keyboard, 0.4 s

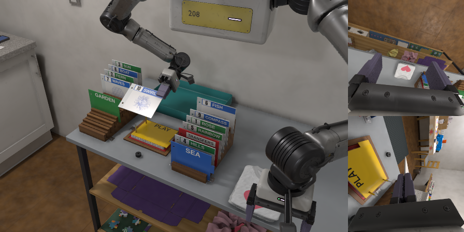R -51 729 1196, -45 48 -76, -25 -88 -41, 2. L 206 556 434, 0 100 0, -92 0 40, 94. Base. Camera 943, 0 57 82, 100 0 0

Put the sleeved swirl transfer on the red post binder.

R> d35 f66 s4 k13 j8 x2
